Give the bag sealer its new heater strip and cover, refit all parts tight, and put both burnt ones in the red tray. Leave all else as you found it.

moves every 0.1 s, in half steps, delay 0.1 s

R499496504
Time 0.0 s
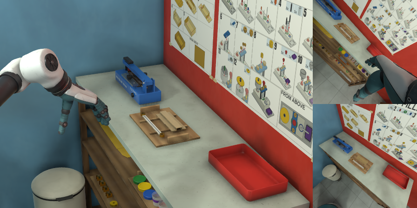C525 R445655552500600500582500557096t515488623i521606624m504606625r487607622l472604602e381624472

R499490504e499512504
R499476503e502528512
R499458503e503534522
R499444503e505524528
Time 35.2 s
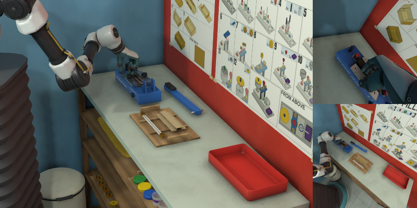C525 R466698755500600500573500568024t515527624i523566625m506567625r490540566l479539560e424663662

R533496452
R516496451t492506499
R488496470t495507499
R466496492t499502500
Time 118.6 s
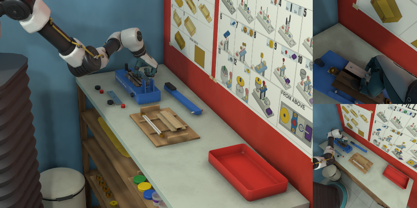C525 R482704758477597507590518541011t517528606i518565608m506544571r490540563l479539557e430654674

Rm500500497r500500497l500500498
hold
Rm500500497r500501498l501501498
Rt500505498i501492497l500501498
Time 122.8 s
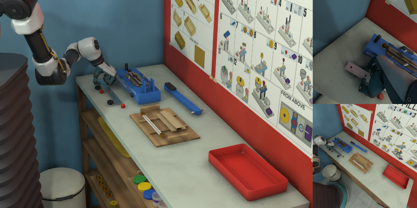C525 R436717767477597508589518541012t517528607i518565608m506545563r490542556l478542551e400665675

Rt500498500i500502500
Rt500495500i500504500
Rt499491500i499511499m500499503r500499502l500499501
Ri499508499m500499506r501497503l501498505
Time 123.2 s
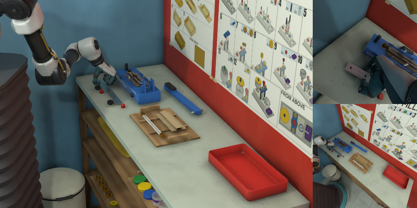C525 R436717767477597508589518541019t517523607i517570608m506544563r490542557l478542551e400665675

Rt500497499m500500506r500499506l500499503
Rm500500506r500500504l501498505
Rm500500506r500500503l500499504
Rr500500502
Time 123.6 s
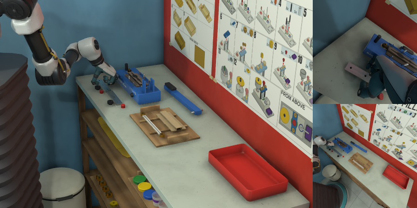C525 R436717767477597508589518541025t517519606i517575607m506544572r490540562l479539557e400665675

Rr500500502l500500502
Rr500500502
Rr500500502
R497494499t500503500i500497500r500500502
R497482499t500502500r500500501
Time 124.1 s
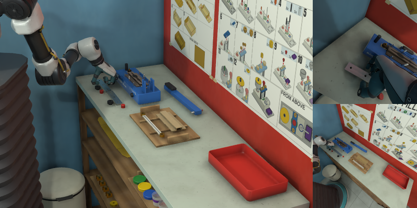C525 R436717767477597508589518541024t517520606i517574607m506544574r490540565l478539559e400665675

R497468499t500502500
R499458498t500501500i500498499
R499456498i500499500
R501456497t500502500i500497500
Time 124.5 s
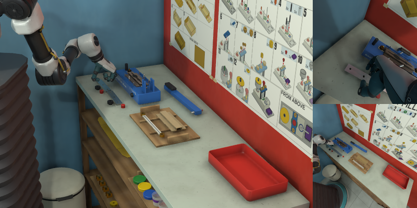C525 R436711767477597508589518541020t517522606i517571607m506544574r490540566l478539559e400665675

R503456497t500500501i500501501
R511454496499502496500
R520450496498502492500t500499500
R533446491496502489500
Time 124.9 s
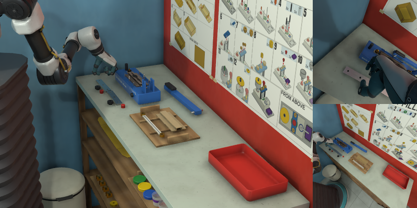C525 R439703766479597507590517541020t517523607i517572608m506544574r490540566l478539559e402664676

R545448490496500487500
R558460485497500484500
R568476484497500484500
R584488479496502482500
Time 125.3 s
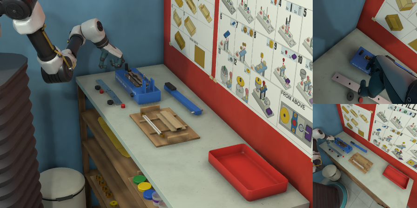C525 R449696764488599505591509540020t517522606i517572608m506544574r490540566l478539559e407663676

R596494477496502480500
R596496477496502480500
R586498480496502482500
R563508486498502486500
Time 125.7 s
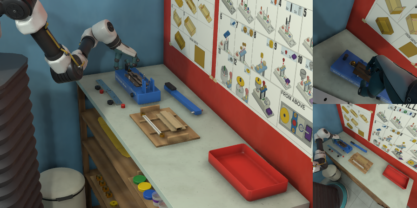C525 R467696760499600502592500539020t517522606i517572608m506544574r490540566l478539559e416661674

R539516490
R517516494499500496500
hold
hold
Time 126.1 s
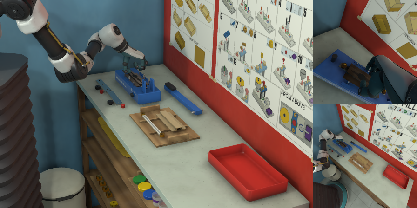C525 R473699759503600501592497539020t517522606i517572608m506544574r490540566l478539559e418660674

hold
R497508497
R496522495501498497500
R496534495
R497532497
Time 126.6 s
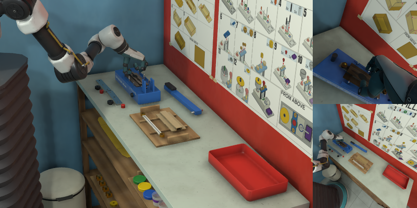C525 R473702758504600501592496539020t517522606i517572608m506544574r490540566l478539559e418661673

R497518499
R497506499
hold
hold
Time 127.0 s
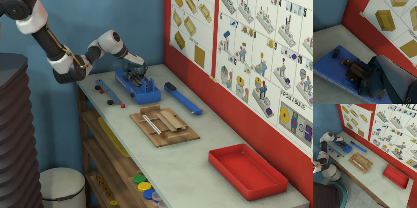C525 R473705759504600502592495539020t517522606i517572608m506544574r490540566l478539559e417661673

Rm500500501
Rt501505500i501495500
hold
Ri500495500
Ri500495500
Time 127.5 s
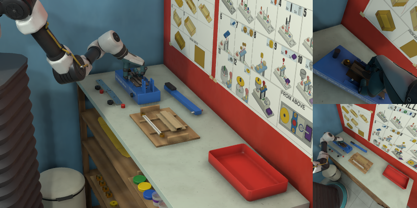C525 R473705759504600502592495539014t517526606i518567608m506543574r490540566l478539559e417661673

Rt500501500i500495500
Rt500502500i500499499
Ri500501499
Rt500502499i501496498m500500499
Rt500505498i501492497m500500497r500500497l501500498
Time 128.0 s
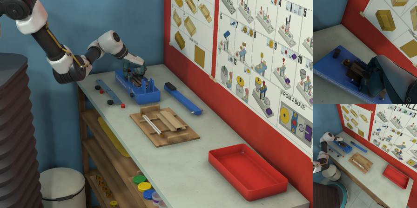C525 R473705759504600502592495539011t517528606i518565607m506543574r490540566l478539559e417661673

Rt501507497i502489496
Rm500500497r500500497l501500497
Rt501508497i502490496m500500497r500500497
Rm500500497r500500497l500500498
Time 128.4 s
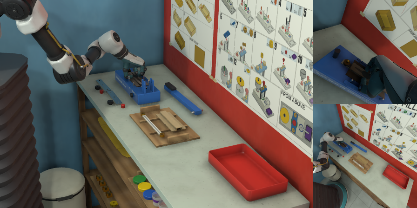C525 R473705758504600502592496539010t518529606i518564608m506543570r490540562l479539556e417661673

Rm500500497r500500497l500500498
hold
R497496499m500500497r500501497l500501498
R497490499
R497482499m500500497l500501498
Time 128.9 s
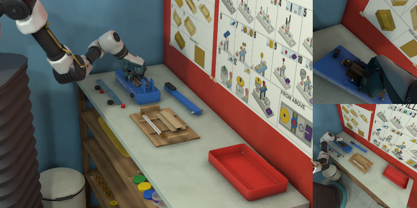C525 R473705758504600502592496539009t518529606i518564608m506544566r490541558l479540553e417661673

R497474499t500505497i501492497r499501498l500501498
R497470499t499503498i500495498m500501498
R497466499r500502499l500501499
R497460499
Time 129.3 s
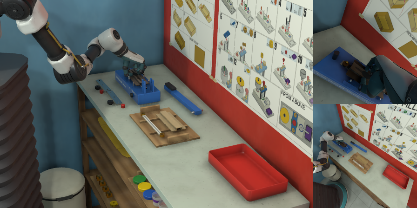C525 R473701758504600502592496539010t518529607i518564608m506544563r490542556l478541551e418661673

R497446499r500501500
R499434498
R504426494
R510430486
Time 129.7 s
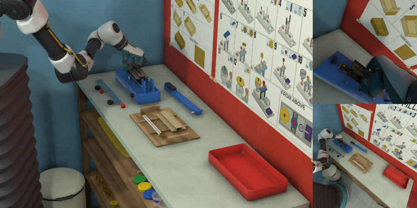C525 R473692758504600502592496539010t518529607i518564608m506545563r490543556l478542551e420660673

R524450471
R540470454
R557486437
R570492425
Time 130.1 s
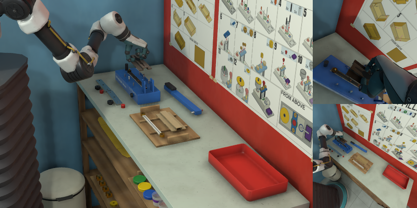C525 R478684753504600502592496539010t518529607i518564608m506545563r490543556l478542551e429658667

R580496415
R582496410
R578496416
R570494425
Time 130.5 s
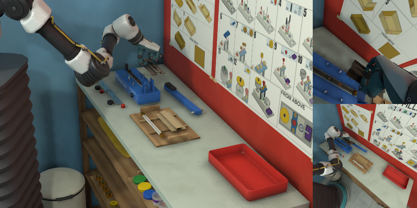C525 R493684737504600502592496539010t518529607i518564608m506545563r490543556l478542551e446650648

R556496438
R543496452
R523496474
hold
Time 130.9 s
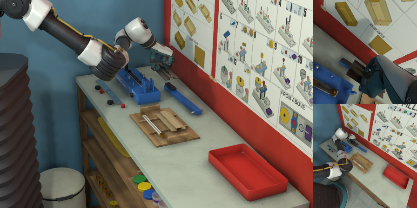C525 R504684726504600502592496539010t517529607i518564608m506545563r490543556l478542551e456639636

hold
hold
hold
hold
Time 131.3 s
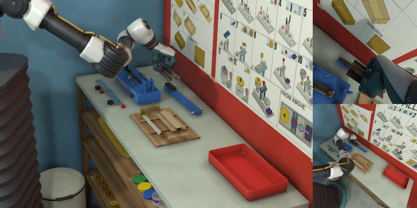C525 R504684725504600502592496539010t517529607i518564608m506545563r490543556l478542551e457638636

B498499500
B496498500
B492496500
R499496496 B489493500
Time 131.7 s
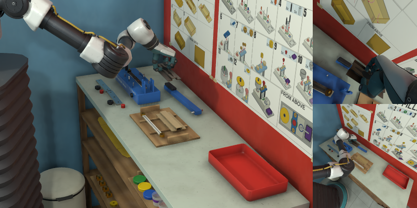C525 R505684724504600502592496539010t517529607i518564608m506545563r490543556l478542551e457638635

B485491500
B482490500
B478488501
B475486501
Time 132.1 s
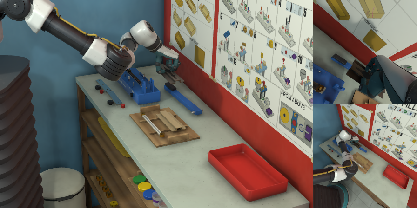C525 R508684717504600502592496539010t517529607i518564608m506545563r490543556l478542551e461638627

B473485500
B470484500
B467482500
B465480501
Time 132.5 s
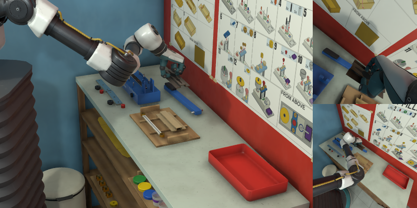C525 R513684704504600502592496539010t517529607i518564608m506545563r490543556l478542551e466638615

B463479500
B461478501
B459477500
B457476501
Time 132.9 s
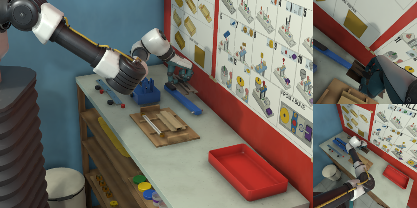C525 R521684688504600502592496539010t517529607i518564608m506545563r490543556l478542551e473638598

B456476500
B456475501
B454474500
B454474501
